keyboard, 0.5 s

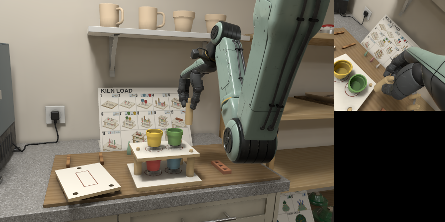R 86 164 932, -2 100 4, -50 -4 87, 17, tips 20 38 149, 31 75 150, 8 74 150, -14 52 68. Base. Camera 426, 1 20 98, 100 -4 0

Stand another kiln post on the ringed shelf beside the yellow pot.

> a103 r7 s46 q3 x15
